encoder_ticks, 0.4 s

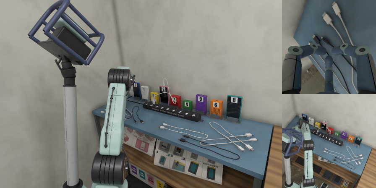R joints -38 23 76 25 57 107, 429 464 46, -9 54 -84, 12 -83 -54, 14, tips 0 -15 132, 13 8 132, -13 8 132. Torso joints 69. Base. Camera -293 -459 527, 69 64 -34, 65 -75 -11
1611,2312,2912,2331,2695,3262,14,0,-15,132,13,8,132,-13,8,132,69,0,0,2048

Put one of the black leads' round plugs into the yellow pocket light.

1594,2338,2916,2334,2664,3260,15,0,-15,132,13,8,132,-13,8,132,69,0,0,2048
